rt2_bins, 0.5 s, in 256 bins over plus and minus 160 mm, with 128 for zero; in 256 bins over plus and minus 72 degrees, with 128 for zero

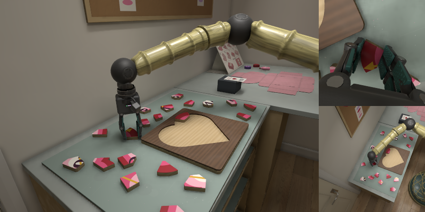R 836 52 37, 0 -1 -100, 72 69 -1, 43. Camera 409 546 417, 47 -78 -40, -86 -50 -4

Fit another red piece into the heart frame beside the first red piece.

0 120 117 154 128 128 131 179
